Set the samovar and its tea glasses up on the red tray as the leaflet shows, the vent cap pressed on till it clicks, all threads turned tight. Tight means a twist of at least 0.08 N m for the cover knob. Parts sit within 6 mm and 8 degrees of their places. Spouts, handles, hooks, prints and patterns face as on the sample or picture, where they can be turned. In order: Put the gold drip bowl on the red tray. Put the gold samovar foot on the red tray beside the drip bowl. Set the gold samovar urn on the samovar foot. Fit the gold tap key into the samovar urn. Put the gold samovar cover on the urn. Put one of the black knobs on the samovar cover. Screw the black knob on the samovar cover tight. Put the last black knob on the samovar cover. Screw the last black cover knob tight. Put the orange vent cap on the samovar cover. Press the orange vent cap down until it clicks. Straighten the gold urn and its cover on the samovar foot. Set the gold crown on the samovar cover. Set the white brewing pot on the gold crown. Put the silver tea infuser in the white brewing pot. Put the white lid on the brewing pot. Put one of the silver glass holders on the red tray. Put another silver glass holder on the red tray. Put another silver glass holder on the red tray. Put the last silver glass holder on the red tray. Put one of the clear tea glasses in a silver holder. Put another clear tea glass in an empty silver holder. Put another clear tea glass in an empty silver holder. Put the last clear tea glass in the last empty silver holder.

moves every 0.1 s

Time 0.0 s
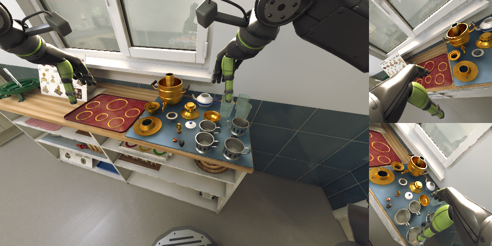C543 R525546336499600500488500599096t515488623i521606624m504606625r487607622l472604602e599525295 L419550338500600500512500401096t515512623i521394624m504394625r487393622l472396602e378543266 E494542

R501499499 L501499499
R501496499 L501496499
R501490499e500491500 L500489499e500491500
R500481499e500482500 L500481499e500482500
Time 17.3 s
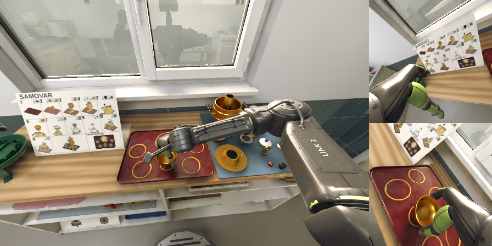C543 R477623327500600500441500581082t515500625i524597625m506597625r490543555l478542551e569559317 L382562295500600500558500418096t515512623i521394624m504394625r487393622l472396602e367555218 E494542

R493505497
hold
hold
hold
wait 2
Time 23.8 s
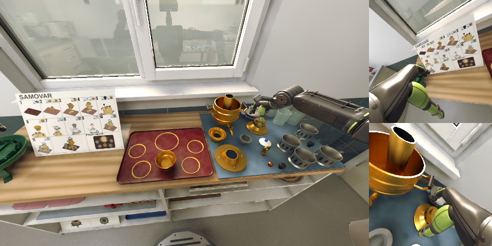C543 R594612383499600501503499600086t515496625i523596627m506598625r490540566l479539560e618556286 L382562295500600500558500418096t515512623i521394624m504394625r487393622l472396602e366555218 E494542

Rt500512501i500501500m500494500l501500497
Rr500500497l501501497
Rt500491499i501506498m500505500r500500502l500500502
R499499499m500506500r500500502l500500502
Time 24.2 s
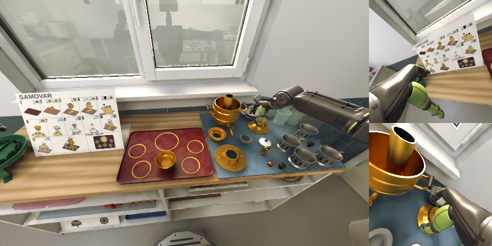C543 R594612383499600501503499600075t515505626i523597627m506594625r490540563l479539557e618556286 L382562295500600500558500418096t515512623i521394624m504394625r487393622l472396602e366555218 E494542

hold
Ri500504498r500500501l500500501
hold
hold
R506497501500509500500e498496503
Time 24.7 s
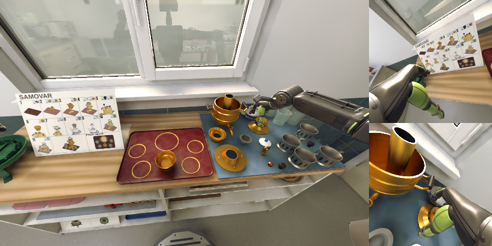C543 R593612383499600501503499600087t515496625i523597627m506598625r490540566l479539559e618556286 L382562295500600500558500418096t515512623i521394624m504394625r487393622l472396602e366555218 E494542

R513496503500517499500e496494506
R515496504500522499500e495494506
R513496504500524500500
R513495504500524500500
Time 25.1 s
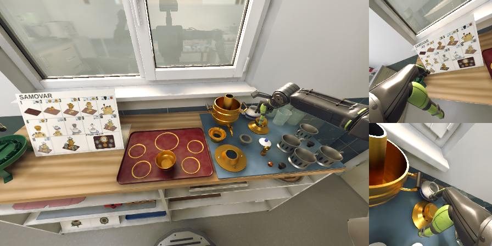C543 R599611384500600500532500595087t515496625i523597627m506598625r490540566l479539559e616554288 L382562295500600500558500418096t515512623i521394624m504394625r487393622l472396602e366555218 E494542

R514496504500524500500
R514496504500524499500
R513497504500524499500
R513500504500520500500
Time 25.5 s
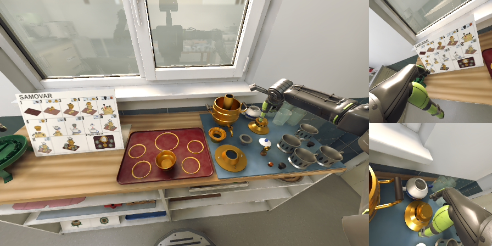C543 R605610387500600500564500577087t515496625i523597627m506598625r490540566l479539559e611553294 L382562295500600500558500418096t515512623i521394624m504394625r487393622l472396602e366555218 E494542

R511505503500514500500
R507504501500507500500
hold
R501499499
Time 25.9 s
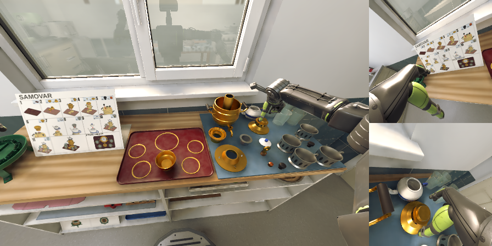C543 R608611388500600500573500568087t515496625i523597627m506598625r490540566l479539559e609554296 L382562295500600500558500418096t515512623i521394624m504394625r487393622l472396602e366555217 E494542

hold
hold
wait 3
R500507499t500504500i500502499m500495500
R500516499i500502499
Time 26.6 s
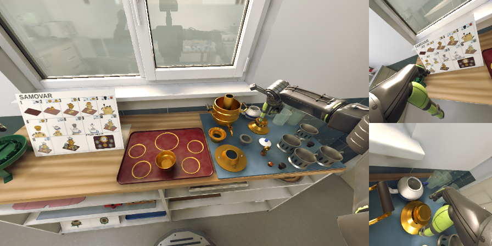C543 R608614388500600500573500568083t515498625i523596627m506596625r490540566l479539559e609555296 L382562295500600500558500418096t515512623i521394624m504394625r487393622l472396602e366555218 E494542

R500521500m500495500
R500521500t500503500i501504498m500495500e498506503
R500517500t500503500i501504498m500495500e498503502
R500512499t500503500i501509498m500495500
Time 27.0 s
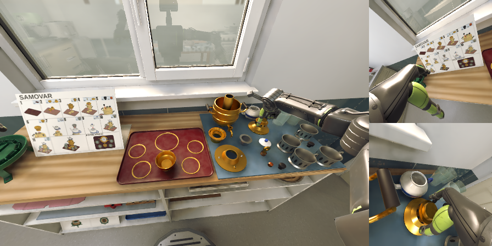C543 R608622388500600500573500568075t515502625i524595627m506589625r490540566l479539559e608557297 L382562295500600500558500418096t515512623i521394624m504394625r487393622l472396602e366555217 E494542

R500505499t500503500m500495500
Rt500503500m500495500
Rt500503500i500504499m500499500
R500499499t500503500m500501500
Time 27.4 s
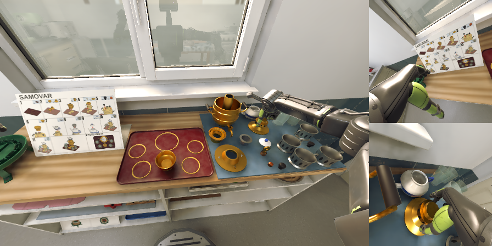C543 R608623388500600500573500568074t515505625i524603625m506587625r490540566l479539559e608558297 L382562295500600500558500418096t515512623i521394624m504394625r487393622l472396602e366555217 E494542

Rt500503500
Rt500503500
Rt500503500
hold
Rt500503500
hold
Ri500498501m500498500
Rt500515499i499491503m500491499r500501498l500500498
Rt501527496i499485504m500486498r500500497l501500497
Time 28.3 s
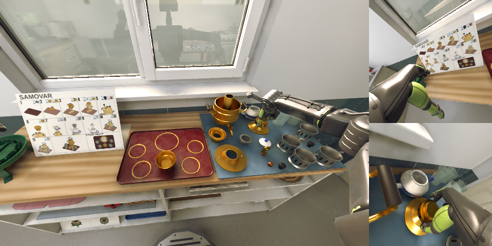C543 R608623388500600500573500568068t515511625i524600626m506587625r490540565l479539559e608558297 L382562295500600500558500418096t515512623i521394624m504394625r487393622l472396602e366555217 E494542

Rt502530494i499486503m500484497r500500497
Rt501529494i499489501m500481496r500500497l501501497
Ri500492500m500478496r500500497
Rt501528494r500500497l500500498
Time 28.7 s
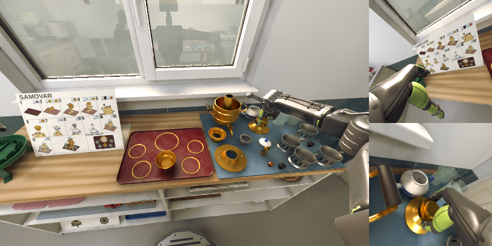C543 R608623388500600500573500568059t516514625i523589628m506588625r490540561l479540555e608558297 L382562295500600500558500418096t515512623i521394624m504394625r487393622l472396602e366555217 E494542

Rr500500497l500500498
hold
R499497498t500528493r500501498l500501498
R497491495501500500500
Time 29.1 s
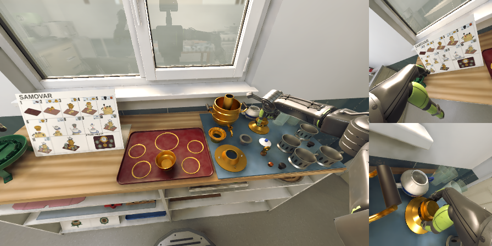C543 R608623388500600500573500568059t516515625i523589628m506588625r491540559l479540553e608558297 L382562295500600500558500418096t515512623i521394624m504394625r487393622l472396602e366555217 E494542

R493483489502499500500
R483475478501497500500r499501499l500501499
R475471466500495500500
R469469459500491501500
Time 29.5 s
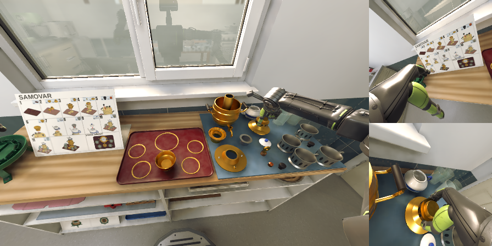C543 R601615378500600501570499571059t516515624i523589628m506588626r490542557l478541551e614554290 L382562295500600500558500418096t515512623i521394624m504394625r487393622l472396602e366555217 E494542

R467468457500488501500r500501499
R463469458500486500500
R459470462499485500500e509491484
R453472468499485500500e503488493
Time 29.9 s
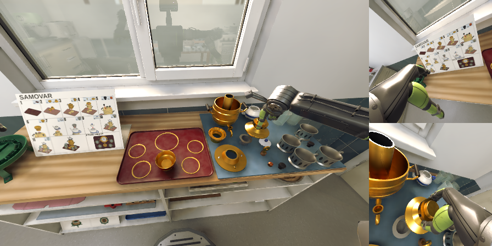C543 R586603361500600501555499583059t516515624i523589628m506588626r490542556l478542551e622551280 L382562295500600500558500418096t515512623i521394624m504394625r487393622l472396602e366555218 E494542

R447474475499486501500
R442477482499486501500
R440480489499485500500
R440484496500485500500
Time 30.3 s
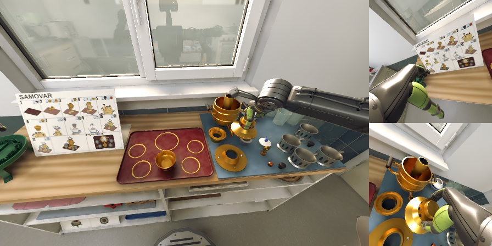C543 R563593352500600501537499593059t516515624i523589628m506588626r490542556l478542551e618547285 L382562295500600500558500418096t515512623i521394624m504394625r487393622l472396602e366555218 E494542

R438486501500485500500e473485531
R438487504500486500500e467485533
R438488506500486500500e464487532
R439489506500486501500e462490529
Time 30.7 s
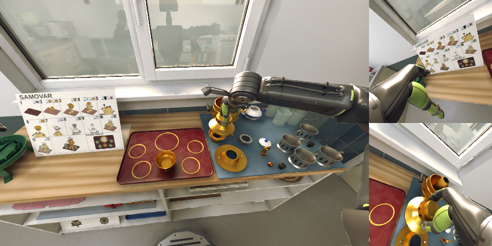C543 R536589353500600500516499599059t516515624i523589628m506588626r490542556l478542551e604541299 L382562295500600500558500418096t515512623i521394624m504394625r487393622l472396602e366555217 E494542

R439489506500485501500t499527494r500501499e460489526
R440488507500485501500
R440488507500486500500
R439491506501486500500
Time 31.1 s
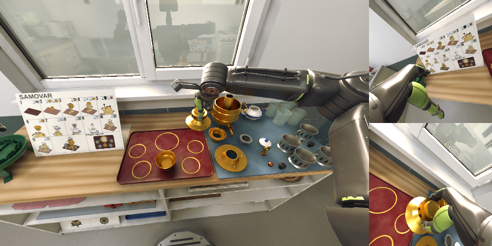C543 R510585356500600500494500600059t515515624i523589628m506588626r490543556l478542551e586538309 L382562295500600500558500418096t515512623i521394624m504394625r487393622l472396602e366555217 E494542

R440496506501486501500e453498517
R442506506501486501500e456504514
R446517506501486501500e458510512
R456533504500488501500
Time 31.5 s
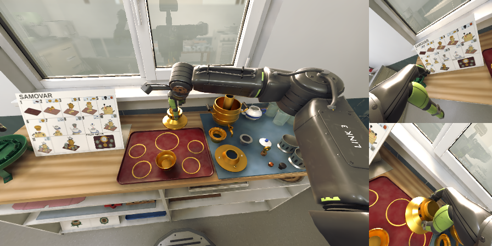C543 R484588358500600500473500596059t515515624i524589628m506588626r490543556l478542551e566539315 L382562295500600500558500418096t515512623i521394624m504394625r487393622l472396602e367555218 E494542

R469546503500491500500
R482555502501495500500
R492554501501498501500e490530504
R499547499501499501500e496525502
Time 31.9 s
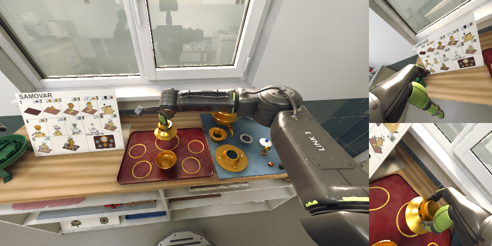C543 R474610359500600500464500593059t515515624i524589628m506588626r490543556l478542551e558552318 L382562295500600500558500418096t515512623i521394624m504394625r487393622l472396602e367555218 E494542

R502534499e498519501
R502518499e499509500
hold
hold
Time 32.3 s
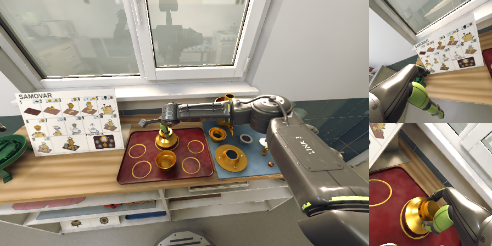C543 R473620359499600500464500593059t515515624i524589628m506588626r490543556l478542551e557557318 L382562295500600500558500418096t515512623i521394624m504394625r487393622l472396602e367555217 E494542

hold
hold
hold
R502497499
R503497499
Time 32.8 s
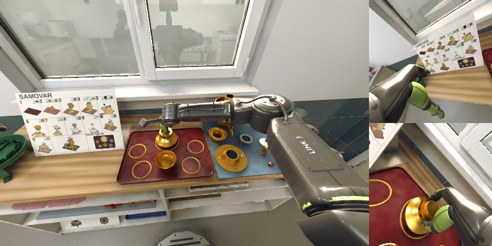C543 R474620359499600500464500593059t515515624i524589628m506588626r490543556l478542551e557557318 L382562295500600500558500418096t515512623i521394624m504394625r487393622l472396602e367555218 E494542

hold
hold
hold
R501500498
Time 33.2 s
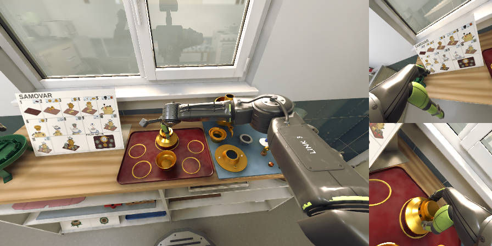C543 R474620359499600500464499593059t515515624i524589628m506588626r490543556l478542551e558557318 L382562295500600500558500418096t515512623i521394624m504394625r487393622l472396602e367555218 E494542

R501502496501500499500
R501504496
R501505497
R501505498t501528494m500477495
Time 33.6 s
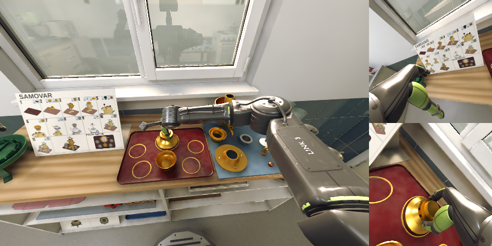C543 R474623358500600501464499593059t515515624i524589628m506588626r490543556l478542551e557558318 L382562295500600500558500418096t515512623i521394624m504394625r487393622l472396602e367555218 E494542

R501503499
hold
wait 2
R501498499t500514498i499497500m500488498
Rt500499500i500499500m500499500
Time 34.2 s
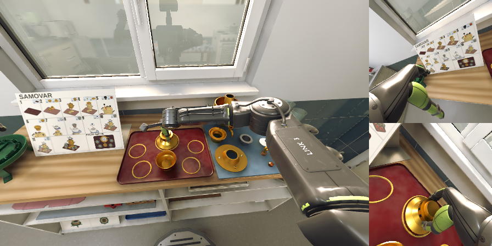C543 R474624358500600501464499593060t515514624i523589628m506589626r490543556l478542551e557559318 L382562295500600500558500418096t515512623i521394624m504394625r487393622l472396602e367555218 E494542

R501497499t500498500i500502500m500502500
Rt500497500i500504500m500504500
R501495499t500488500i500508499m500508500r500499502l500499501
R502492499501500499500t500485499i500510498r500497503l501497503
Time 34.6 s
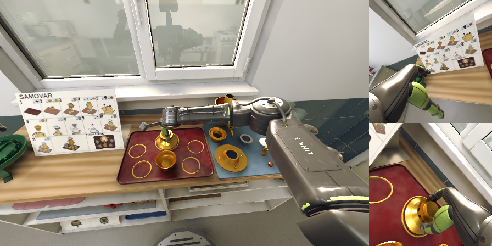C543 R474622358500600501464499593075t515505625i524596627m506595626r490542557l478541552e557558318 L382562295500600500558500418096t515512623i521394624m504394625r487393622l472396602e367555218 E494542

R502487499t500490500m500501500r500499505l500498505
R501482499i500502499r500499504l500499503
R501479499l500500502
R501480499t500501500i500497500r500500502l501500502
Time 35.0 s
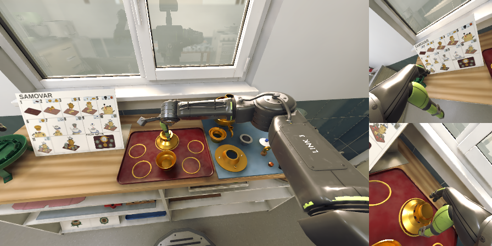C543 R474615358501600502464498593084t515498625i524600626m506595626r490541561l478539556e558555318 L382562295500600500558500418096t515512623i521394624m504394625r487393622l472396602e367555218 E494542

R501488499i500494500r500500502
Rr500500502
Rr500500502l500500502
Rr500500502
Rr500500502l500500502
hold
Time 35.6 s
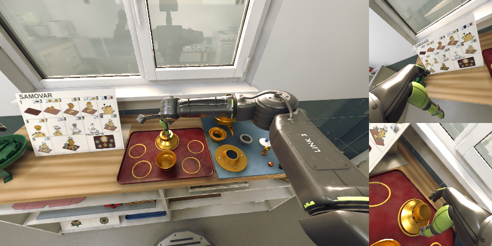C543 R474613358501600502464499593080t515499624i523594626m506595626r490541565l479539559e558553318 L382562295500600500558500418096t515512623i521394624m504394625r487393622l472396602e367555218 E494542

hold
R500499499
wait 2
R501499499
hold
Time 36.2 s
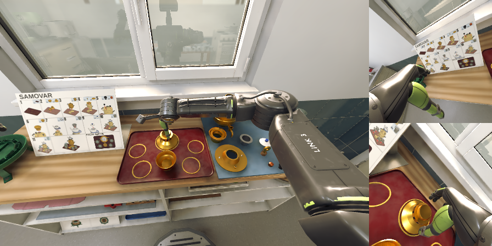C543 R474613358501600502464499593080t515499624i523594626m506595626r490541566l479539560e558553318 L382562295500600500558500418096t515512623i521394624m504394625r487393622l472396602e367555218 E494542

R506497501t500504500i500497500m500496500
R516493505499500501500e512495499
R527488511499501501500t500501500i500501500m500500499e523492497
R537484516500503501500t500506501i500499500m500498500l500500499e527492496
